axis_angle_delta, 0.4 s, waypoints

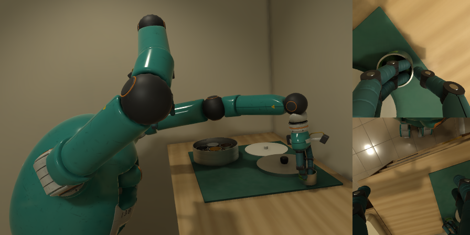R 299 -54 312, 0 0 -100, 0 100 0, 126, tips 0 -75 146, 12 74 147, -12 74 147. L 701 156 48, 10 -5 -99, -40 -92 0, 4, tips 0 11 146, 12 -9 147, -12 -10 146. Base. Camera 531 -819 476, -24 95 -21, 97 22 -10

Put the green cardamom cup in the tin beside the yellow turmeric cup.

right position: 0.0 0.0 0.0
left position: 0.1 -0.1 0.6; rotation: -0.86 0.31 -0.40 0.1; gripper: 0.0; thumb: 0.0 -2.7 -1.6; index: 0.0 1.9 -1.1; middle: 0.0 2.0 -0.9
base: 0.0 0.0 0.0
